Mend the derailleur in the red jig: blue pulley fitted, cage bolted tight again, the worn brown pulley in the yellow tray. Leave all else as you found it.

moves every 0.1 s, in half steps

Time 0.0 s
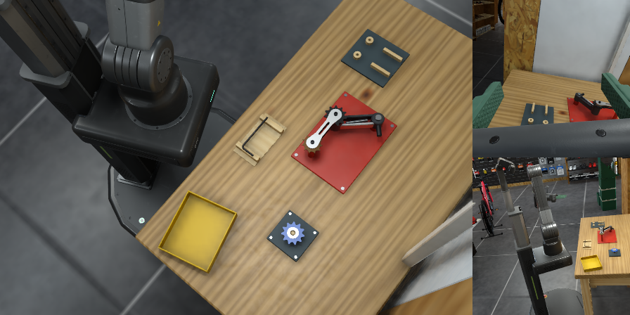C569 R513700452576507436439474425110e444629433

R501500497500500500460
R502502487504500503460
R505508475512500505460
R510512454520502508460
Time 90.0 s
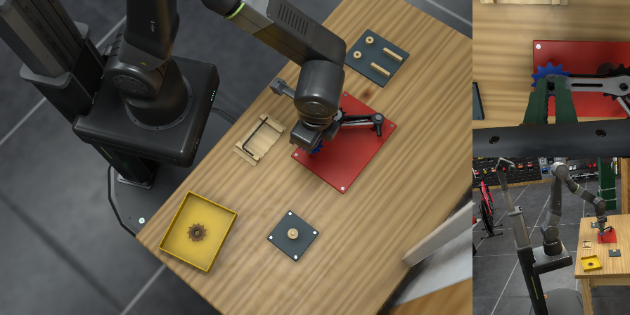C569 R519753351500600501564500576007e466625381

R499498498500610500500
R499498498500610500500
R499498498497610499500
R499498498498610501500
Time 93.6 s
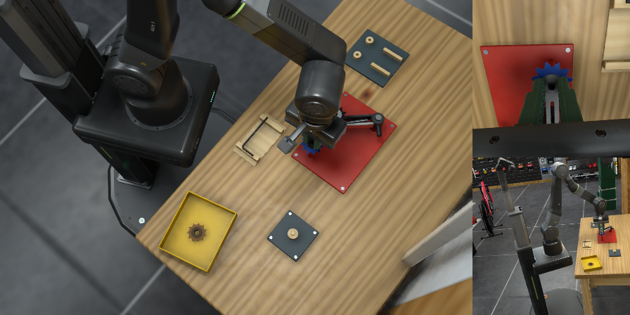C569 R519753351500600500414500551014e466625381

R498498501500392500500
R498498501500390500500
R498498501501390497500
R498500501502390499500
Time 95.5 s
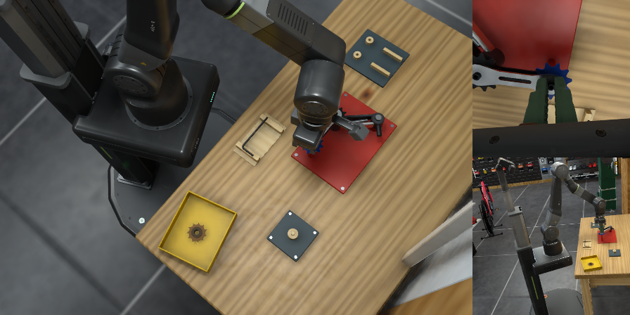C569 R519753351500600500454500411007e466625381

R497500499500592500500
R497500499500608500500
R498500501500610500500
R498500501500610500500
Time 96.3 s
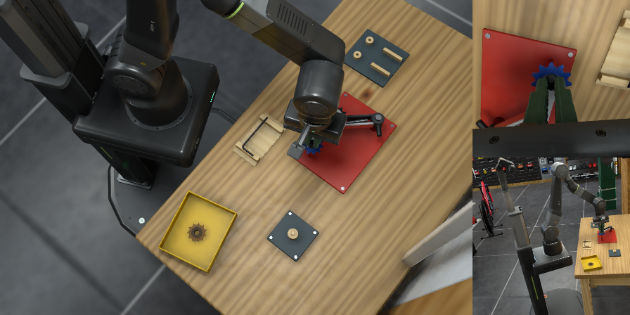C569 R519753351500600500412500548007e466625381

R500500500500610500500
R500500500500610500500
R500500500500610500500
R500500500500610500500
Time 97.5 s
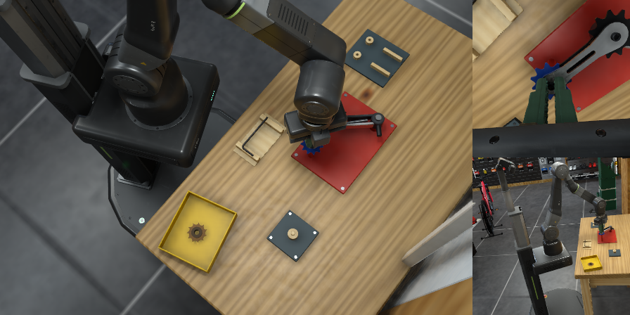C569 R519753351500600500599500513007e466625381

R499500498499608498500
R499500498500610500500
R499498498500610500500
R499500498498610501500
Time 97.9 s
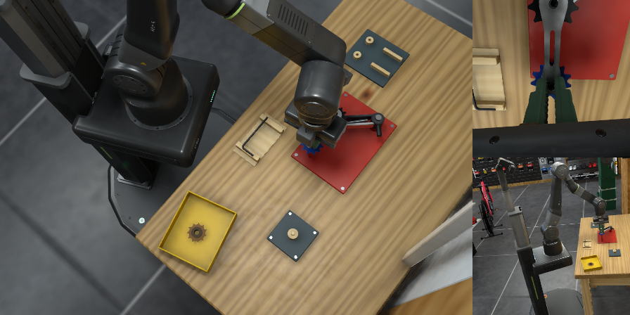C569 R519753351500600501577500436007e466625381

R499500498498610501500
R497498499500610500500
R497498499500602500510
R497498499500562500508
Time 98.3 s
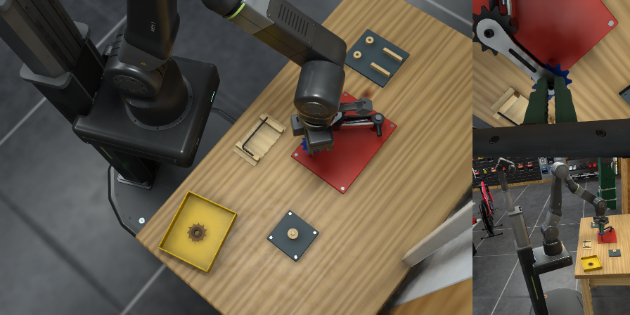C569 R519753351500600501506501400007e466625381

hold
hold
R497498499498500501500
hold
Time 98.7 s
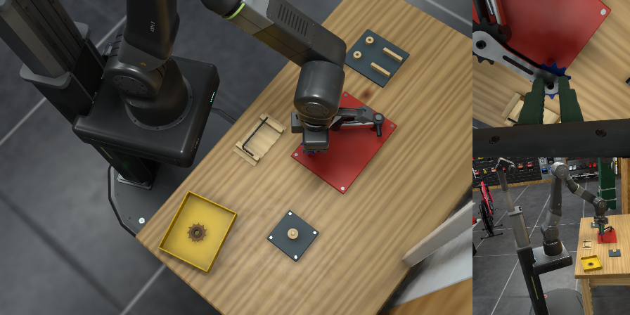C569 R519753350500600500496500400015e466625381

R498500501500492500500
R500500500500454500500
R500500500500412500500
R498500501500394500500
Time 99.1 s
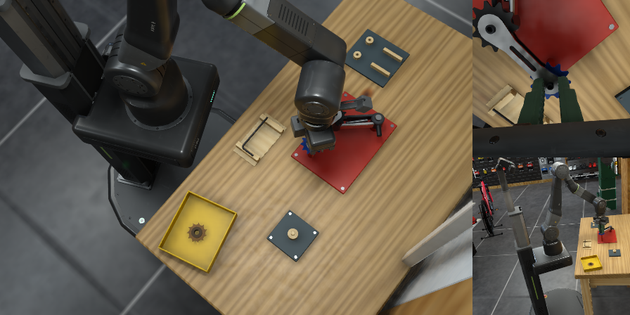C569 R519753350500600500531500405015e466625381

R498500501502392499500
R498498501502390499500
R498498501500390500500
R498498501500390500500
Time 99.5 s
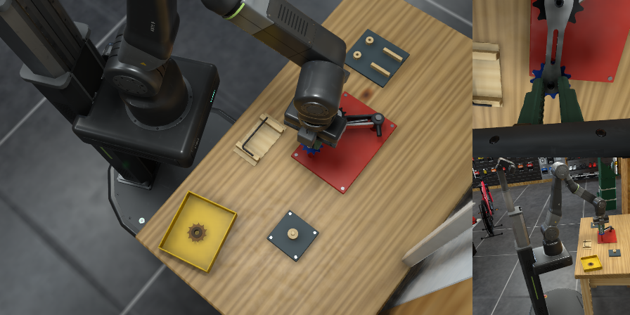C569 R519753351500600500591500459015e466625381

R500500500500390500500
R500500500500392500500
R498500501500392500500
R498498501500390500500
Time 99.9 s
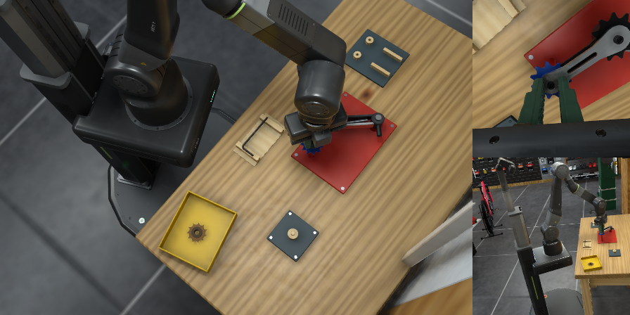C569 R519753351500600500592500539015e466625381

R498498501500390500500
R498498501500390500500
R498500501500390500500
R500500500500390500500
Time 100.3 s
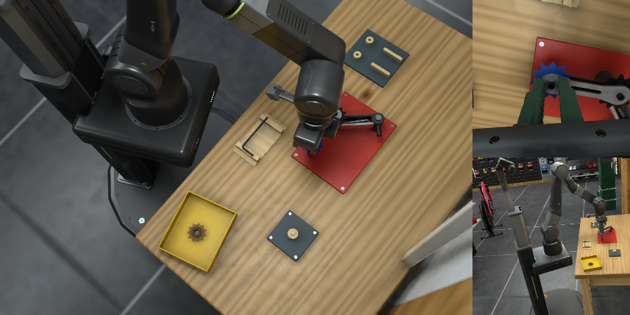C569 R519753351500600500532500595015e466625381

R499500498500392500500
R497498499500392500500
R498498501500390500500
R498498501500390500500
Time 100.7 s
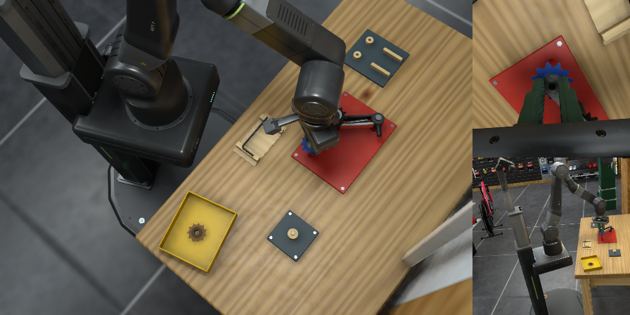C569 R519753350500600500451500587015e466625381

R498500501500390500500
R498500501500390500500
R500500500500392500500
R500498500500392500500
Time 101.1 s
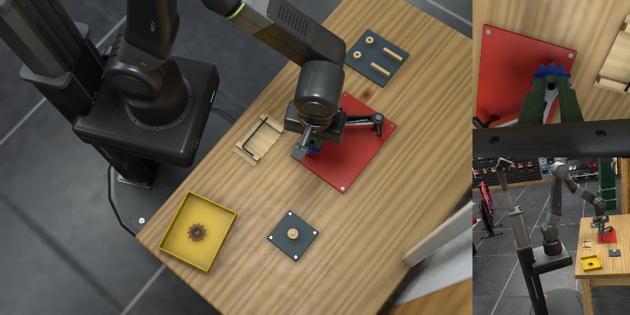C569 R519753351500600500403500523015e466625381

R498498501500390500500
R498498501500390500500
R498500501500390500500
R498500501500390500500
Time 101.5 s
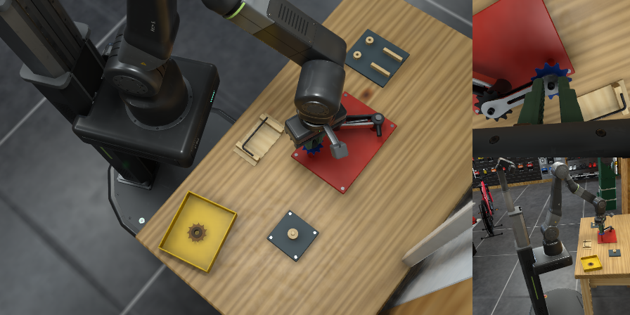C569 R519753351499600500418500443015e466625381

R498500501502398499500
R500498500502438499500
R499498498499478498500
hold
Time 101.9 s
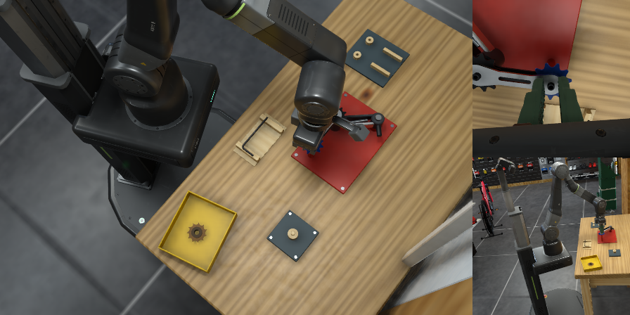C569 R519753350500600500455500411015e466625381

R498500501500502500485
hold
R498500501500500500500
R498498501
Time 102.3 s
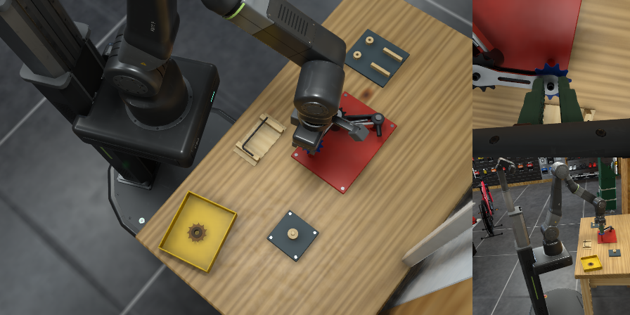C569 R519753350500600500454500411015e466625381

hold
hold
hold
hold
R497498499500546500500
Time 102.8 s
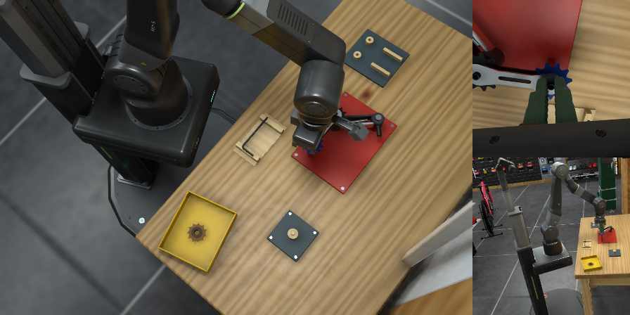C569 R519753351500600500450500413007e466625381

R497498499500592500500
R497498499500608500500
R499498498500610500500
R499498498500610500500
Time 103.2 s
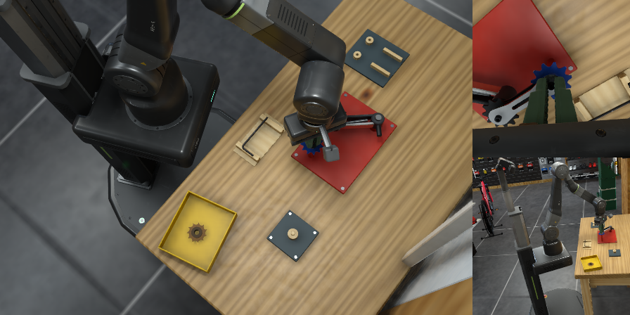C569 R519753351500600501403500477007e466625381

R499498498498610501500
R499498498498610501500
R500498500500608500500
R500498500500608500500
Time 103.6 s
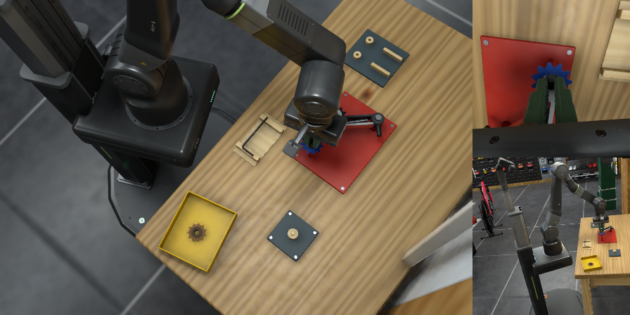C569 R519753351500600500417500557007e466625381

R499498498500610500500
R499498498500610500500
R499498498500610500500
R499498498500610500500
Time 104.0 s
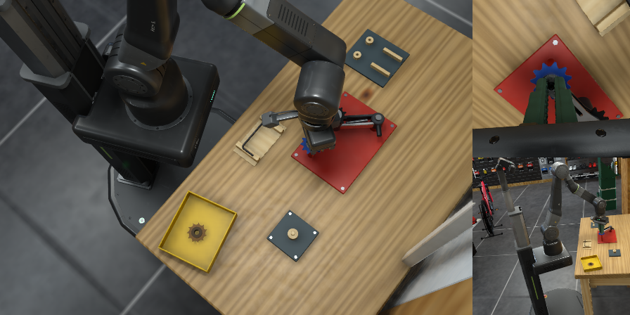C569 R519753351500600501487499599007e466625381

R499498498500610500500
R499498498498608501500
R499498498498608501500
R499498498499610498500
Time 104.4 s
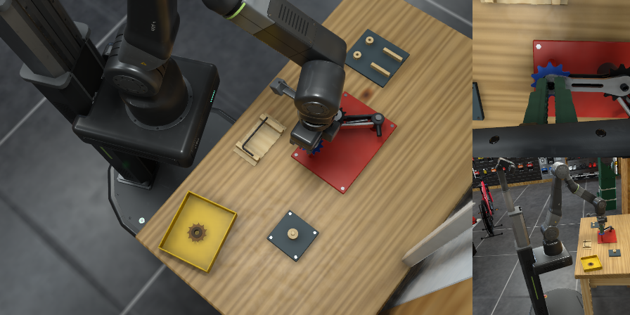C569 R519753351500600500565500576007e466625381

R499498498499610498500
R499498498500610500500
R499498498500610500500
R499498498500610500500
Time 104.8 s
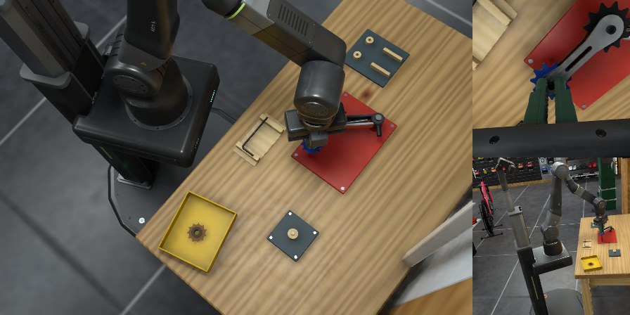C569 R519754351500600501600500503007e466625381

R499498498500608500500
R499498498498608501500
R499498498498610501500
R499498498499610498500
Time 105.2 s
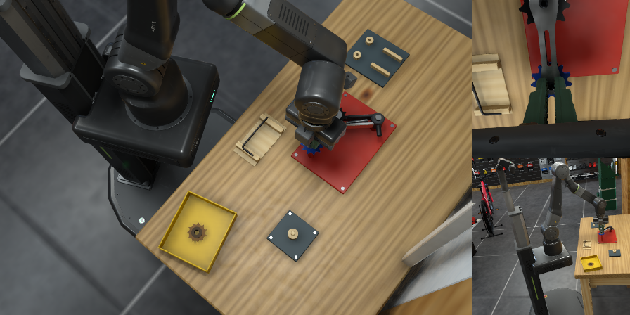C569 R519754351500600500569501428007e466625381

R499498498499610498500
R499498498500610500500
R499498498498602501510
R499498498498562501507
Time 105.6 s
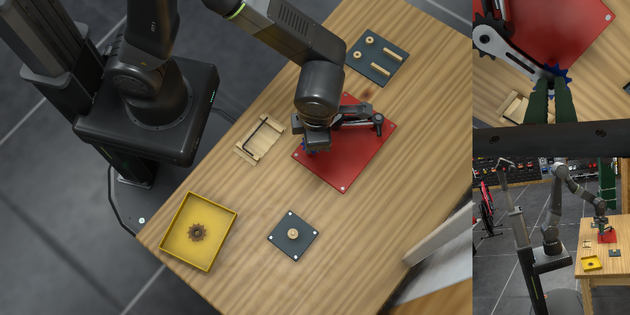C569 R519754351500600500500500400007e466625381

R499498498500520500500
hold
R499498498499500498500
hold
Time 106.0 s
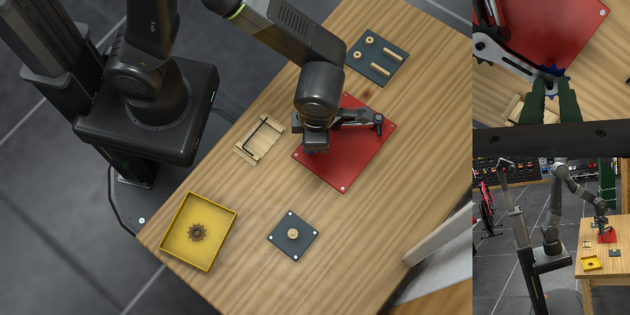C569 R519753350500600500496500400014e466625381

R496500502500492500500
R498500501500452500500
R498500501500412500500
R498498501500394500500
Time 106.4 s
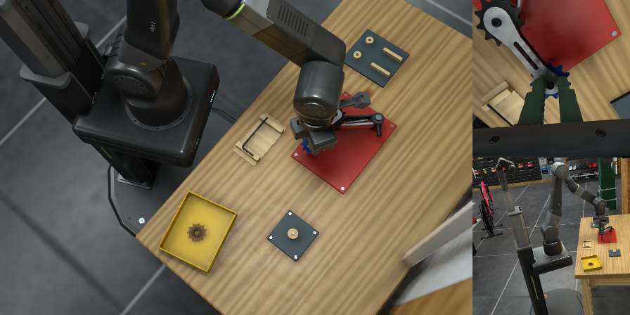C569 R519754350500600500540500408014e466625381

R498498501500390500500
R500498500500390500500
R500500500500392500500
R498500501500392500500
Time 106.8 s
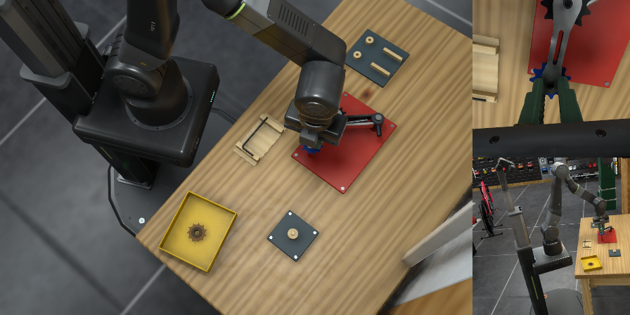C569 R519754350500600500595500468014e466625381

R498500501500390500500
R498498501500390500500
R498498501500390500500
R498498501500390500500
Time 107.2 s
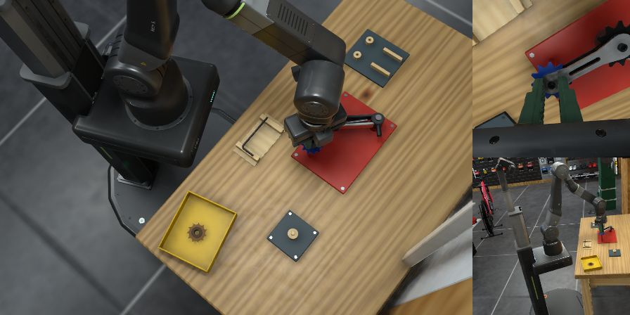C569 R519753351500600500587500549014e466625381

R500500500500390500500
R500500500500392500500
R498500501500392500500
R498498501500390500500
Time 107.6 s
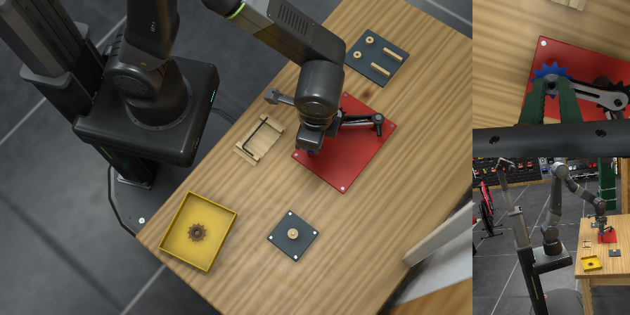C569 R519754351500600500522500597014e466625381

R498498501500390500500
R498498501500390500500
R497500499500390500500
R499500498500392500500
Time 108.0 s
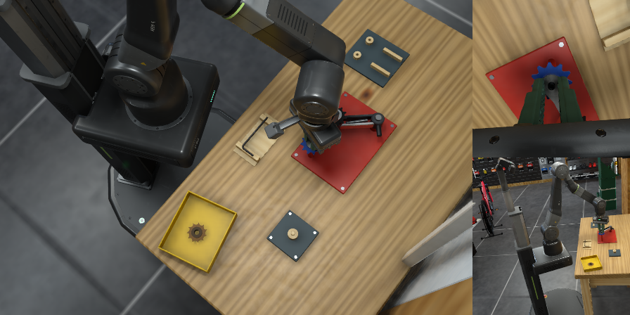C569 R519753350500600500443500582014e466625381

R500500500500392500500
R498498501500390500500
R498498501500390500500
R498498501500390500500
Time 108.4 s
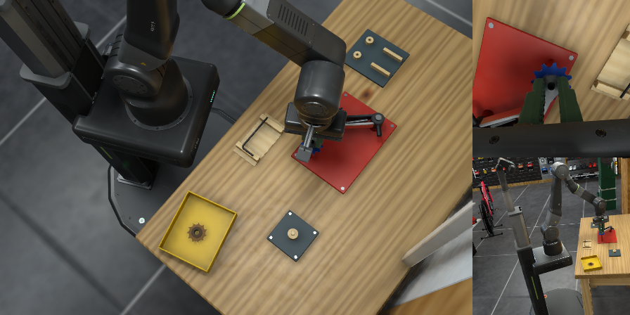C569 R519753350500600500401500512014e466625381

R498500501500390500500
R498500501500390500500
R500498500500392500500
R500498500500392500500
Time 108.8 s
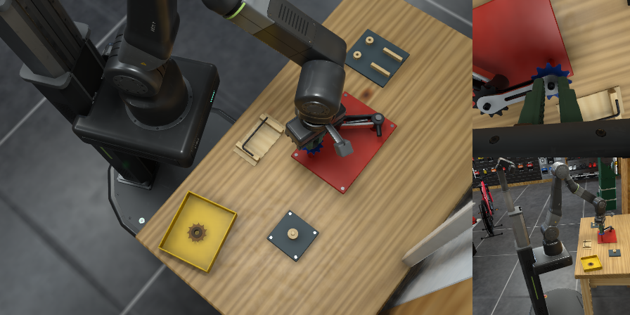C569 R519753350499600500424499435014e466625381

R498500501502398499500
R498500501502436499500
R497498499499478498500
hold
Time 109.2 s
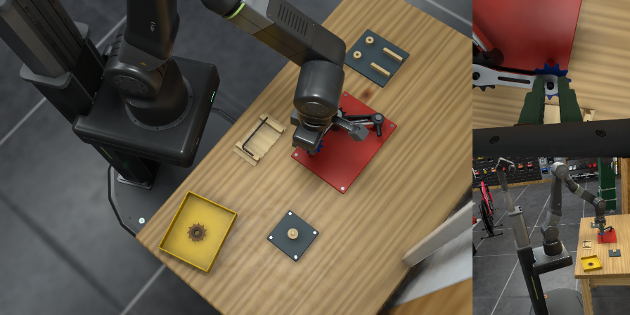C569 R519753350500600500455500411014e466625381

R498500501500500500486
hold
hold
hold
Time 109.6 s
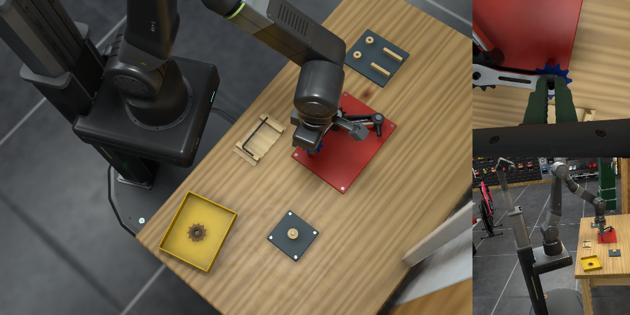C569 R519754351500600500455500411007e466625381

hold
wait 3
R497498499500544500500
R497498499500588500500
R499498498500602500500
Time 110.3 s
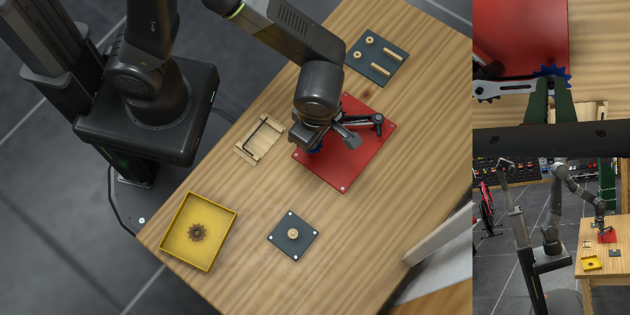C569 R519754351500600500429500430007e466625381

R499498498500604500500
R497498499498604501500
R497498499498604501500
R498498501500602500500
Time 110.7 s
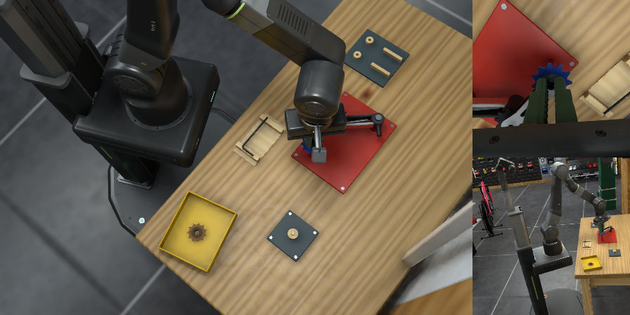C569 R519754351500600500400500501007e466625381

R500498500500602500500
R500498500500604500500
R500498500500604500500
R500498500500602500500
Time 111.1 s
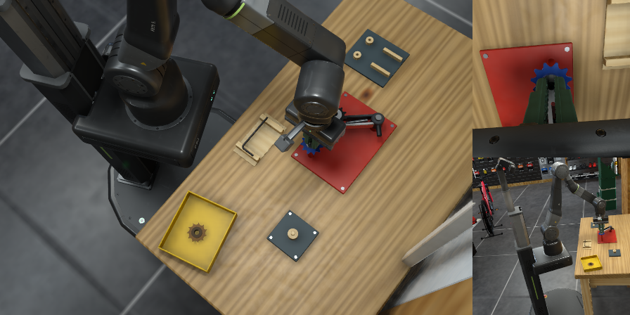C569 R519754351500600500430500572007e466625381

R499498498500602500500
R499498498500602500500
R500498500500604500500
R500498500500604500500
